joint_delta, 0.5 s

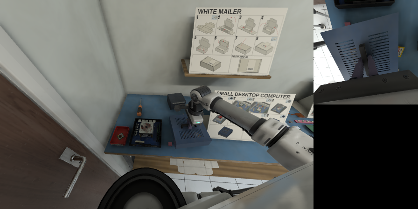R joints 108 103 -91 123 -80 82 -66, 519 -296 117, 0 -1 -100, 99 -17 0, 14. Torso joints 676. Base. Head -16 45. Camera 248 -23 620, 68 -20 -71, -28 -96 0

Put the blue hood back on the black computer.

R385552558554569507715487 E500500
